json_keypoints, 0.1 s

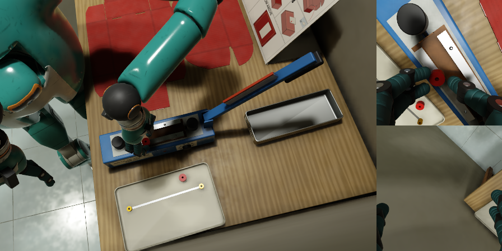R 391 -91 285, 20 -43 -88, -27 84 -48, 126, tips 0 -75 146, 12 74 147, -12 74 147. L 371 186 106, 0 0 -100, -51 86 0, 21, tips 0 19 145, 12 -19 146, -12 -19 146. Base. Camera 643 172 829, -30 17 -94, 58 81 -5
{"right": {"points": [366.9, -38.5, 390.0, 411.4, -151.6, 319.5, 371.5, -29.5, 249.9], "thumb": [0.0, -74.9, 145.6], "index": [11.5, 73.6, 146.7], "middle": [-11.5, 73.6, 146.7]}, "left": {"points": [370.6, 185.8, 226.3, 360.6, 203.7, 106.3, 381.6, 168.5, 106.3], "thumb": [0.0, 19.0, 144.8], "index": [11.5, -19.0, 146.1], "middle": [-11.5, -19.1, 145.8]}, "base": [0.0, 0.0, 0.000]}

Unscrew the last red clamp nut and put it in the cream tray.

{"right": {"points": [366.8, -38.7, 390.2, 411.4, -151.7, 319.6, 371.5, -29.6, 250.0]}, "left": {"points": [369.8, 186.4, 219.3, 360.1, 204.7, 99.1, 382.3, 167.4, 99.5], "thumb": [0.0, 20.9, 146.0], "index": [11.5, -19.7, 147.2], "middle": [-11.5, -19.7, 146.9]}, "base": [-0.1, 0.0, 0.000]}
